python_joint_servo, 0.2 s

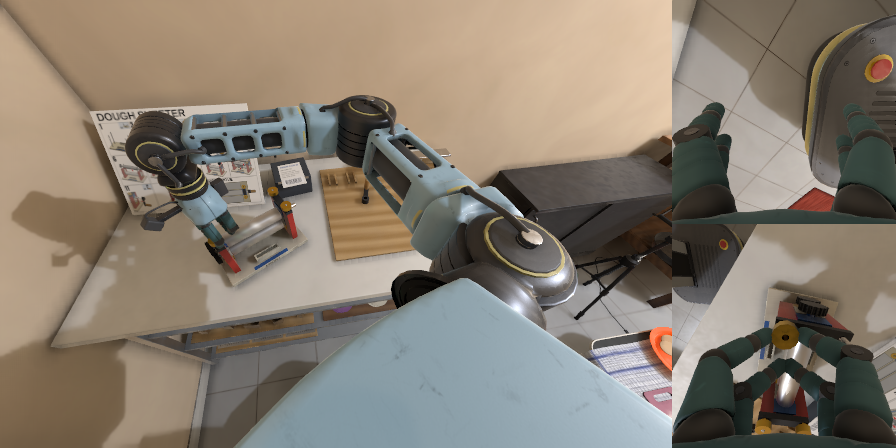R joints 91 27 -86 91 -89 94 -122, 486 -75 955, 0 0 -100, 99 11 0, 19, tips 19 -16 129, 19 19 130, -19 6 130, -19 -4 130. L joints -14 22 -45 43 -163 19 -57, 93 290 373, 0 0 -100, 0 -100 0, 112, tips 19 66 131, 19 -66 131, -19 -66 131, -19 66 131. Torso joints 661. Base. Head -44 52. Camera 106 -52 1354, 44 -44 -78, -70 -72 0
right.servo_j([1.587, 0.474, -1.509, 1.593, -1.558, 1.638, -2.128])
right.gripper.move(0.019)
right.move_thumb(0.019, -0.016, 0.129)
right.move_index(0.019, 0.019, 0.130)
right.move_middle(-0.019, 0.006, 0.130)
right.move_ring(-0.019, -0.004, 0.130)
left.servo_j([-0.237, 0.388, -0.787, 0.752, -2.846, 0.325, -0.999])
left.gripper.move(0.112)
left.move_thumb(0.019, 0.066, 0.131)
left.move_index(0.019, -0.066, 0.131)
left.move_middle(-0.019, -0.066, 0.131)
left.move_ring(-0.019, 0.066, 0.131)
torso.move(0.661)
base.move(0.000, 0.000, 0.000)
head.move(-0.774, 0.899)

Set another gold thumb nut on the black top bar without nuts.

right.servo_j([1.580, 0.475, -1.514, 1.594, -1.565, 1.629, -2.129])
right.gripper.move(0.004)
right.move_thumb(0.019, 0.003, 0.121)
right.move_index(0.020, -0.016, 0.110)
right.move_middle(-0.019, -0.025, 0.108)
right.move_ring(-0.019, 0.028, 0.107)
